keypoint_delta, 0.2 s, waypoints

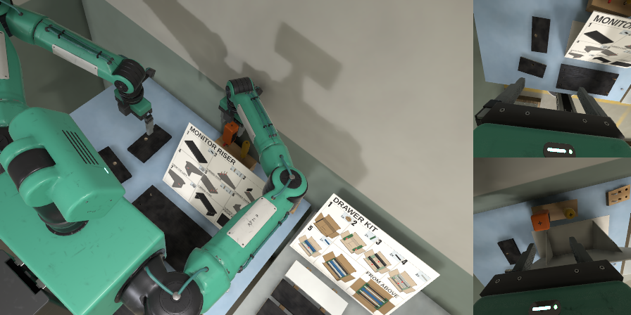R 135 1094 746, 0 100 0, 75 0 -66, 70. L -185 999 677, 0 100 0, 77 0 -64, 110. Base. Camera 1378, 12 86 49, 99 -14 0

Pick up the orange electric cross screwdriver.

R502525536500500500501501501 L500500500 B500500500
